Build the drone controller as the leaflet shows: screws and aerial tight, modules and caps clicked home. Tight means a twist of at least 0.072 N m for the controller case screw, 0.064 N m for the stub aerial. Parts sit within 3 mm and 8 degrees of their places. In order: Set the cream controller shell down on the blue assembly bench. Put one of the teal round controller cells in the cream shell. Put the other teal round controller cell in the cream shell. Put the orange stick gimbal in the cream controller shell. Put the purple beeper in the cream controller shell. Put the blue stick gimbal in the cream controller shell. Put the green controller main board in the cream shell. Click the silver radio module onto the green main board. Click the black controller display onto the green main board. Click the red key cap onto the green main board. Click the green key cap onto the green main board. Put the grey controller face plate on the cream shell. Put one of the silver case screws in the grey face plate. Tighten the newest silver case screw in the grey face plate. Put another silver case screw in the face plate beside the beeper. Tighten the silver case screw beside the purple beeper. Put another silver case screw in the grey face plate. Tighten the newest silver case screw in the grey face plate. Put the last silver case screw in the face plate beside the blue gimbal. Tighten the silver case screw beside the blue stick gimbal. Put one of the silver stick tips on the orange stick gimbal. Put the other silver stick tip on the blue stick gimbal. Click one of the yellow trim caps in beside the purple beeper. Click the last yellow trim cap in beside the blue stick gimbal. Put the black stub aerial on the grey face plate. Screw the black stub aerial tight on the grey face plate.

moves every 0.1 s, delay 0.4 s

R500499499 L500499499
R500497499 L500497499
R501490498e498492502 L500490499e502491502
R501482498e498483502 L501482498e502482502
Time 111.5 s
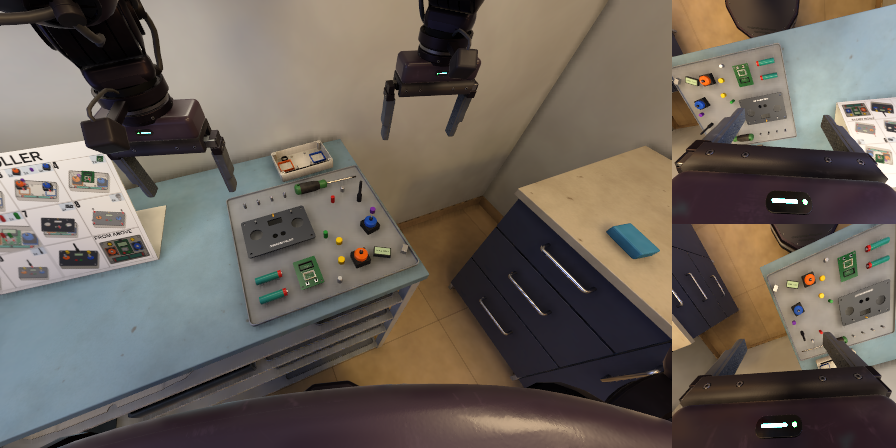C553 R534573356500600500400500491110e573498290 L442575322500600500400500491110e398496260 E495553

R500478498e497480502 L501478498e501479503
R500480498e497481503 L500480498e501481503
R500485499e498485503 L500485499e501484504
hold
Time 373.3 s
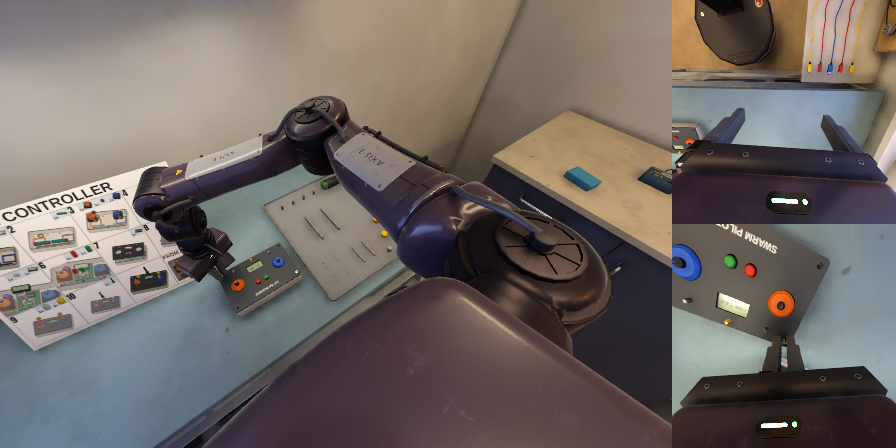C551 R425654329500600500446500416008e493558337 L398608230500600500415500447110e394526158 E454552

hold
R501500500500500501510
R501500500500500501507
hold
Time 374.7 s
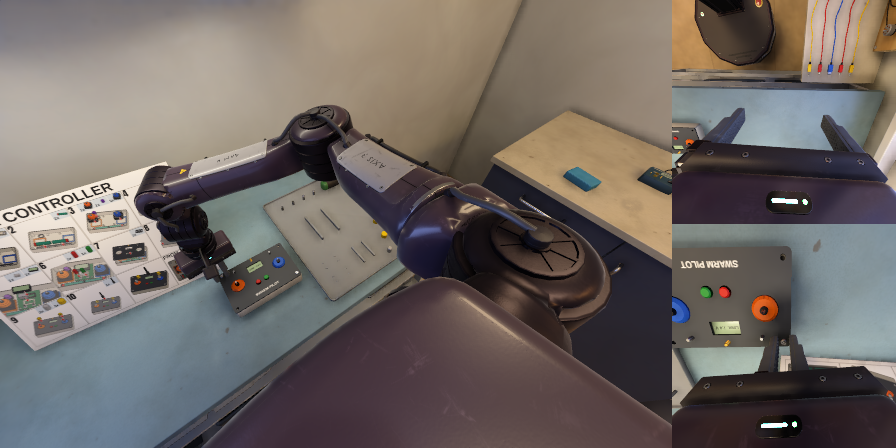C551 R424654329500600500423500436015e494561337 L398608230500600500415500447110e394526158 E454552

R532498551500468500500
R532500551500468500500
R531500550500467500500e517490506
R531499550500467500500e513489504
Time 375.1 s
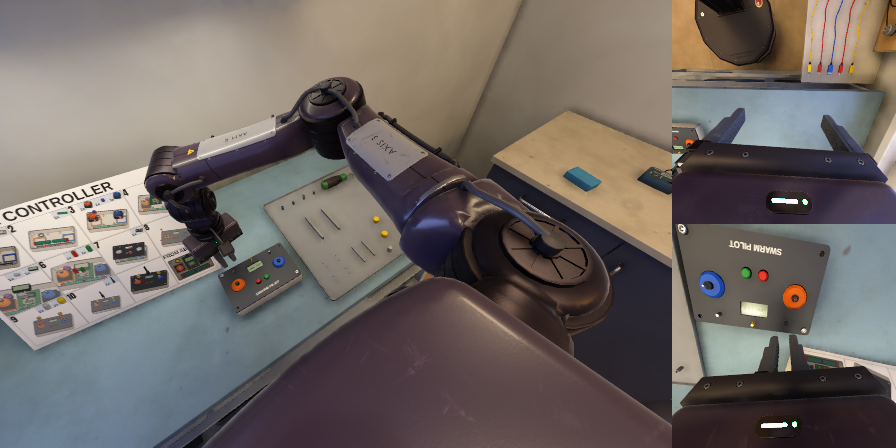C551 R431647339500600500438500421015e500552342 L398608231500600500415500447110e394526159 E454552

R532499550500467500500
R532499551500467500500
R532499551500467501500e504504501
R531499550501467501500e502510501
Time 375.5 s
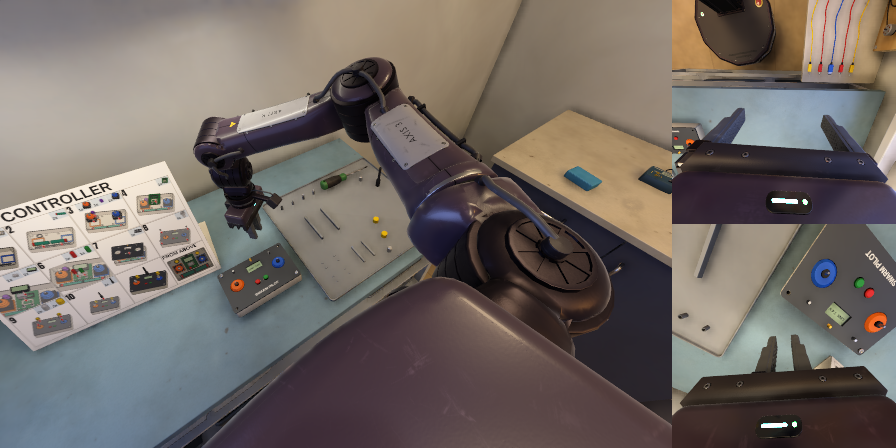C552 R444647361500600500484500401020e510548346 L398608230500600500415500447110e394526158 E454552

R531501548501468500500e494517500
R527507541500472500500e484520495
R520514530500478500500e478524493
R511514517501487500500e481522493
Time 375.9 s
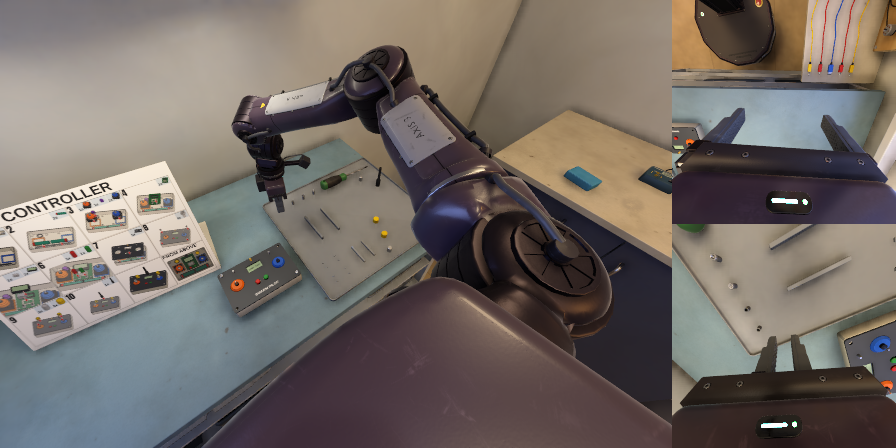C552 R458647384500600499534499406020e515546347 L398608230500600500415500447110e394526158 E454552

R505512505
R502506500501499500500
hold
R501499498
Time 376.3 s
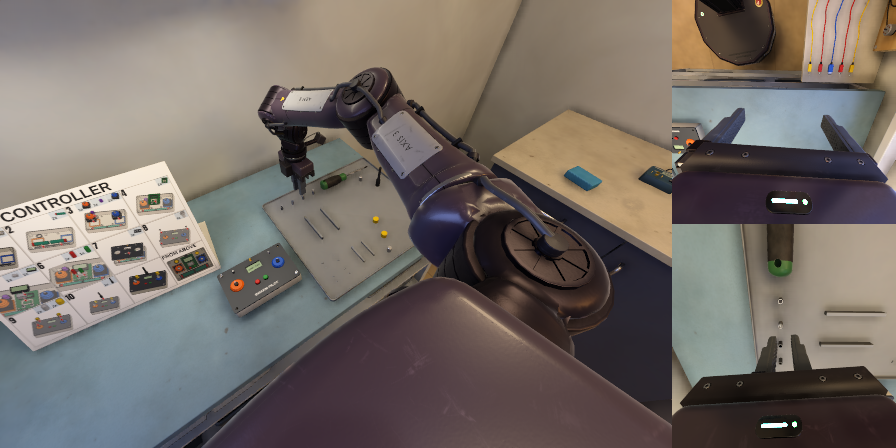C552 R469650403500600498569499428020e511554346 L398607230500600500415500447110e394526158 E454552

hold
hold
hold
R501499497
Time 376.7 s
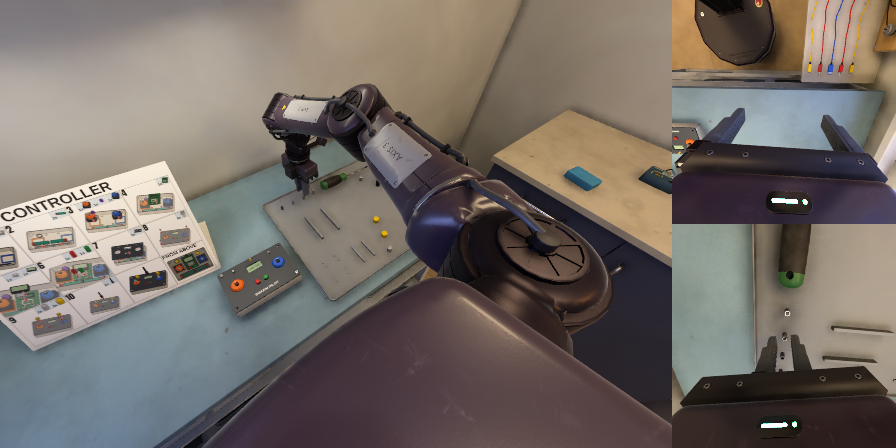C552 R470654405500600499572500431020e509557345 L398607230500600500415500447110e394526158 E454552

R501499496
hold
hold
hold
hold
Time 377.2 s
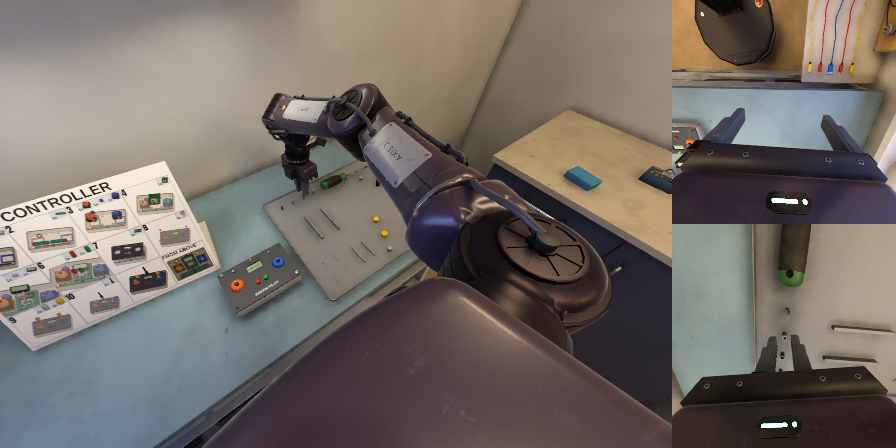C552 R470654404500600499572500431020e509557345 L398607230500600500415500447110e394526158 E454552

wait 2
R502503498
R502507497
R501508497501500500500
R501506498
R502503499
hold
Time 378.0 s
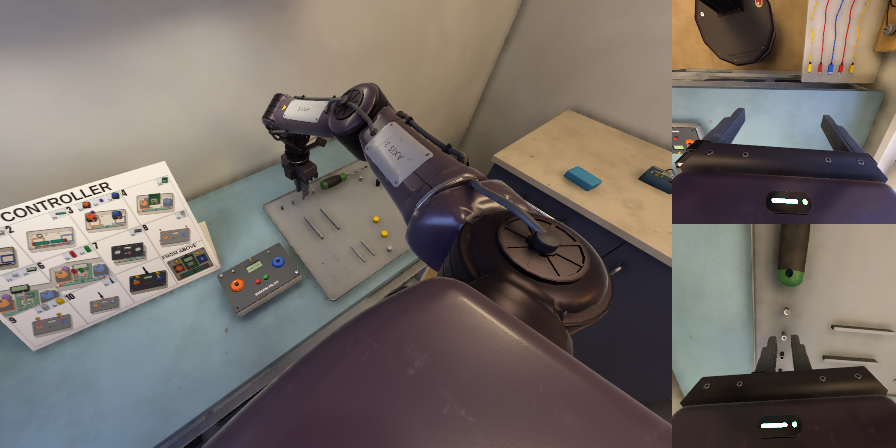C552 R470655404500600499572500431020e509558345 L398607230500600500415500447110e394526158 E454552

hold
R501499498500500500480
hold
hold
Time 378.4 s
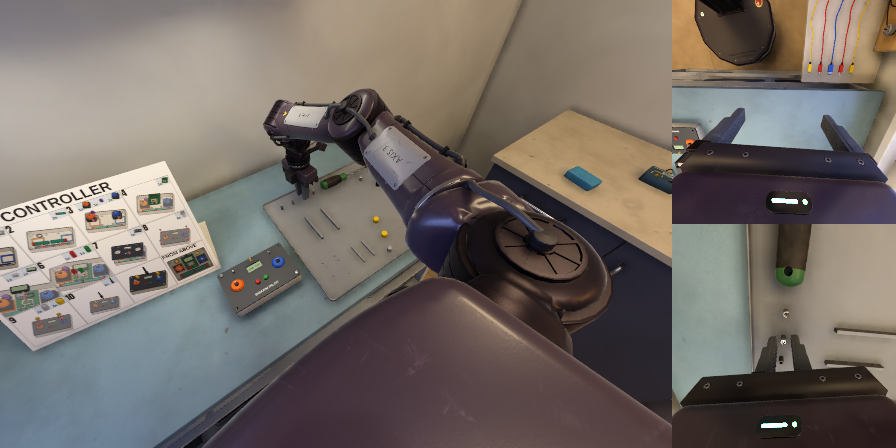C552 R470658404500600500572500431020e509559345 L398607230500600500415500447110e394526158 E454552

hold
hold
hold
hold
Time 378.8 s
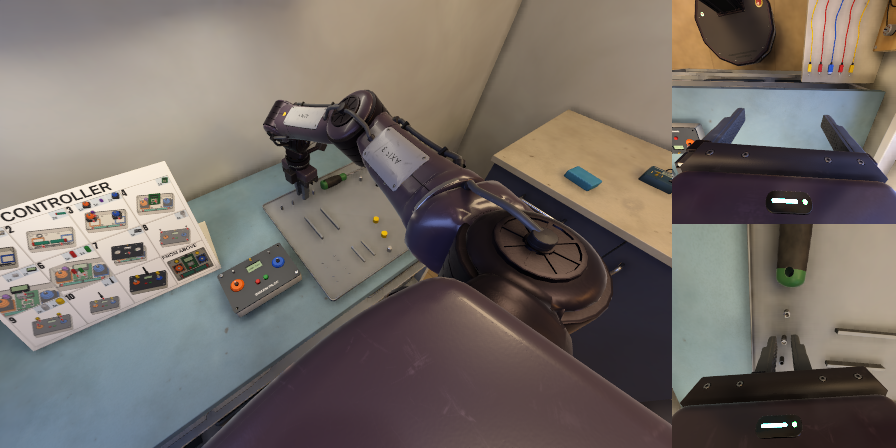C552 R470658404500600500572500431020e508560344 L398607230500600500415500447110e394526158 E454552

hold
R502488497
R501477495500498500500
R498472486500486500500
R495474475500473500500
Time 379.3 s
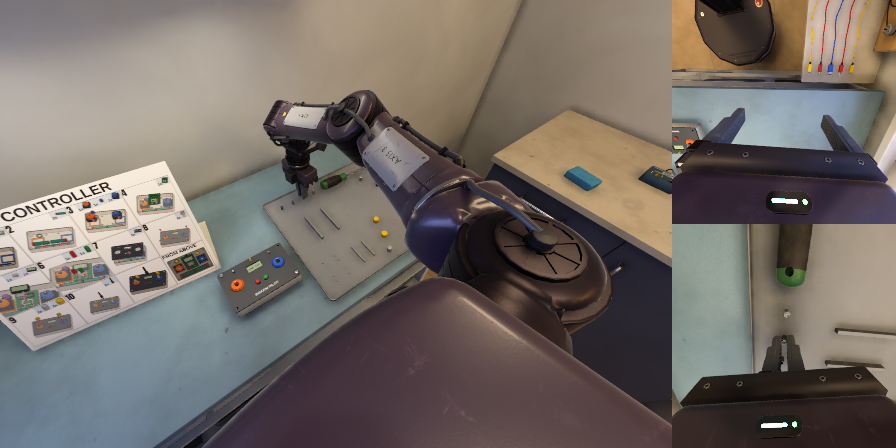C552 R470658404500600500572500431008e508560344 L398607230500600500415500447110e394526158 E454552

R491482466500462500500
R488491460500454500500e513486502
R488497458499451500500e508494501
R488499458499451500500e503496500
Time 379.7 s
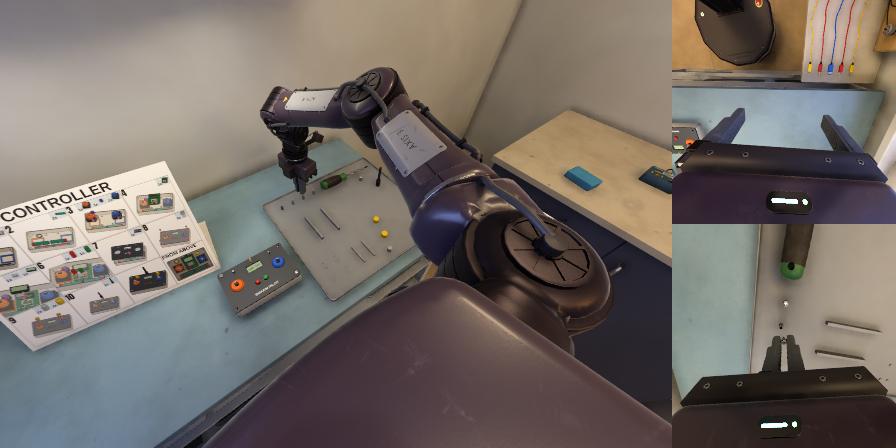C552 R469649400500600500582500443008e514552346 L398607230500600500415500447110e394526158 E454552

R487499459500451500500
R488500458500451500500e497495499
R488499458500452500500e495498499
R488499458500451500500e494498499
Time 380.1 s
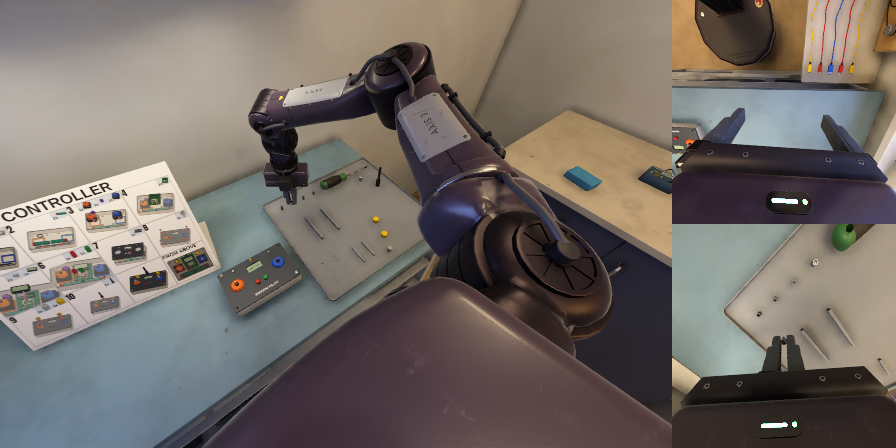C551 R463645383500600500600500509008e522545348 L398608230500600500415500447110e394526158 E454552

R487499459499451500500e488493497
R487500459499452500500
R488500459500451500500
R488499459500451500500
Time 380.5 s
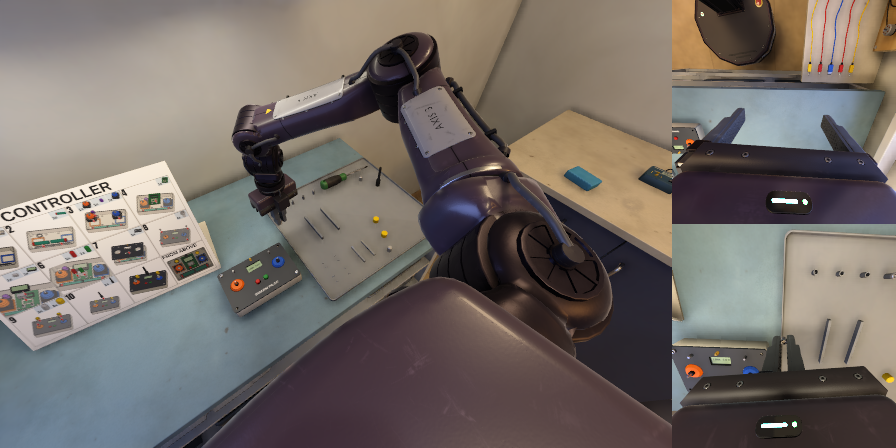C551 R458645365500600501566499575008e523542348 L398607230500600500415500447110e394526158 E454552

R488499459499451500500
R488499459499451500500
R488499459500451501500e478497492
R488500459500451501500e477498491
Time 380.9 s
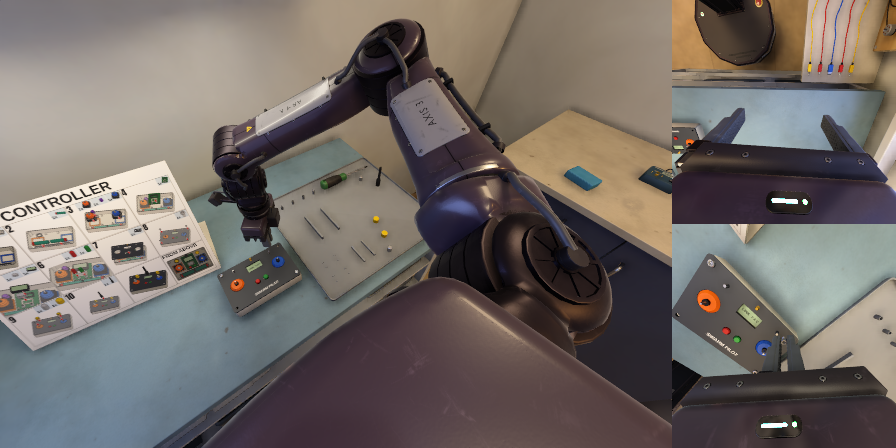C551 R452645347500600501496499600008e517538347 L398607230500600500415500447110e394526158 E454552

R488500459500452500500
R488499460500452500500
R489500463500456500500
R492502469500463500500
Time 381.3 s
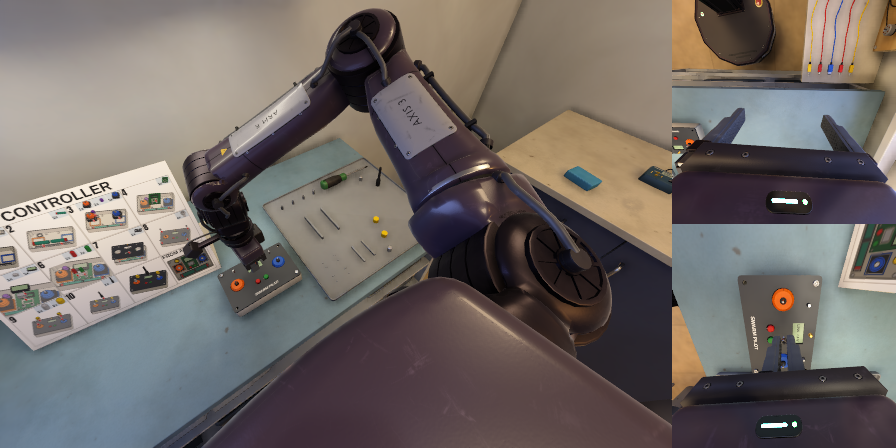C551 R446645328500600500428500569008e509535343 L398607230500600500415500447110e394526158 E454552

R495506481499477500500
R499510492499489500500
R501507498
R501502500500499501500
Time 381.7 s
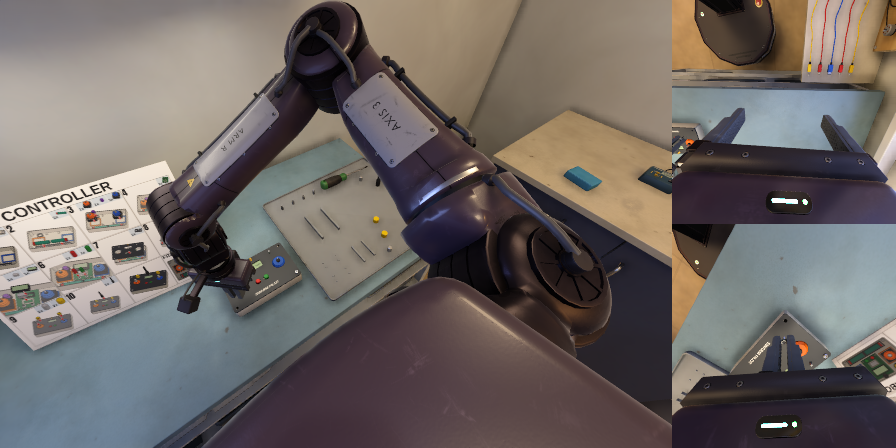C551 R440646311500600500400500506008e497532337 L398608231500600500415500447110e394526158 E454552

hold
R502499499
hold
hold
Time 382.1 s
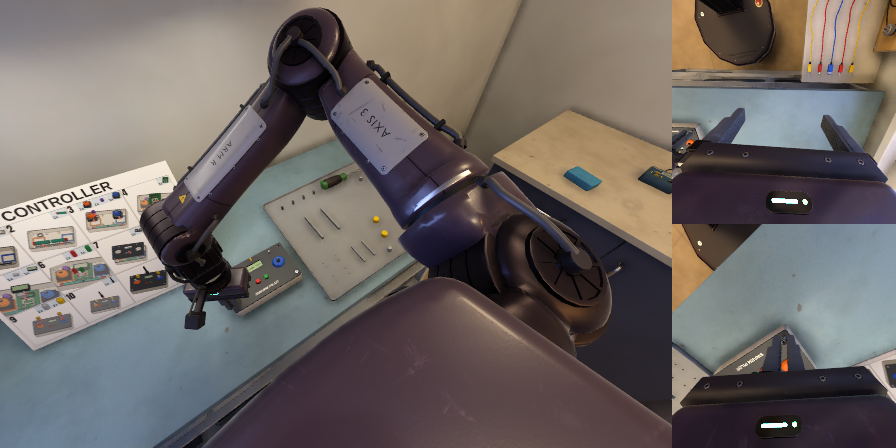C551 R439649308500600500401500490008e492533335 L398607231500600500415500447110e394526158 E454552

hold
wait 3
R501500501
R501500502
hold
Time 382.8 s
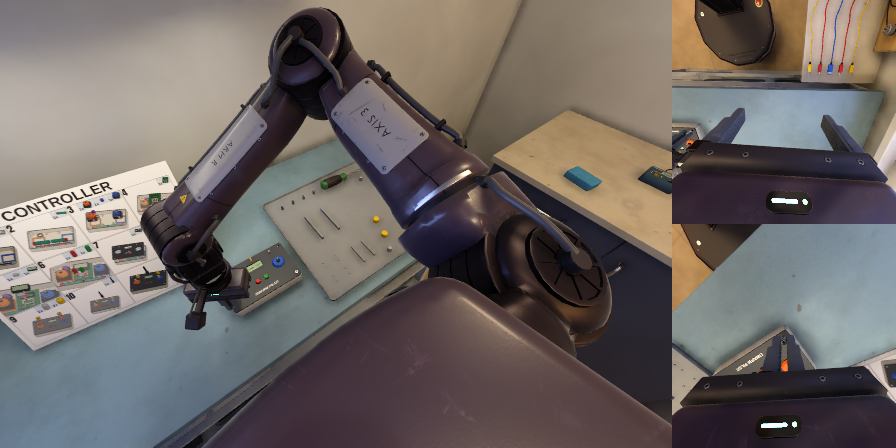C551 R439649308499600500401499490008e493533335 L398607231500600500415500447110e394526158 E454552

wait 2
R501502502
R501505504
R501506503
R501506501
